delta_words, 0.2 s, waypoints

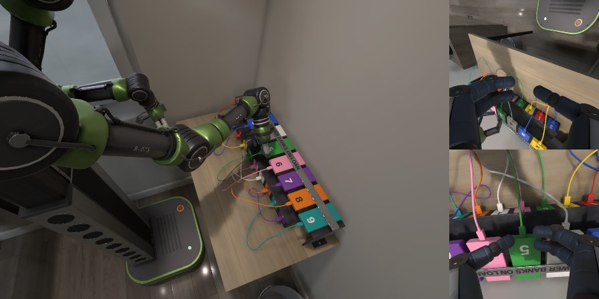R 157 744 531, 7 100 2, -32 0 95, 25, tips 0 -22 129, 12 21 130, -12 21 131. L -223 710 569, 40 81 -42, -28 55 79, 25, tips 0 22 129, 12 -21 130, -12 -21 131. Base. Camera 910, 1 82 58, 100 -1 0

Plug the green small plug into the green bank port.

R left 29 up 3 near 29 tipaway 4 close 1t500500500i500500500m500500500 L right 1 away 1t500500500i500500500m500501500 B500500500
